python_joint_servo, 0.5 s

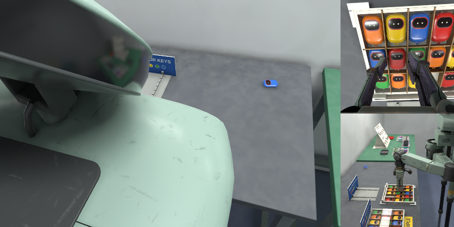R joints -104 92 81 140 82 95 146, 482 174 39, 0 0 -100, 4 100 0, 47. Torso joints 618. Base. Camera 28 -192 736, 60 27 -75, 31 -95 -9
arm.servo_j([-1.818, 1.597, 1.415, 2.441, 1.433, 1.649, 2.555])
arm.gripper.move(0.047)
torso.move(0.618)
base.move(0.000, 0.000, 0.000)

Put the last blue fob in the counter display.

arm.servo_j([-1.686, 1.667, 1.339, 2.400, 1.333, 1.652, 2.324])
arm.gripper.move(0.052)
